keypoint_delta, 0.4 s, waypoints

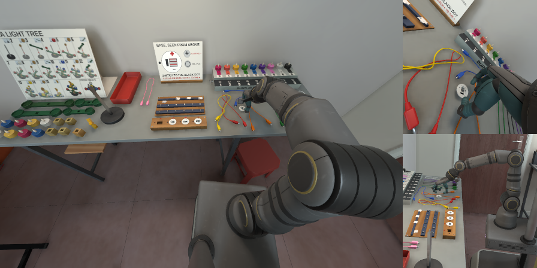R 201 450 461, 0 100 2, 0 -2 100, 22, tips 13 16 90, 14 63 92, 5 36 62. Base. Camera 478, 0 83 56, 100 0 0

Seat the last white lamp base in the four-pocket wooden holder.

R497521506501501495501500504t500500500i499500500m500500500 B500500500
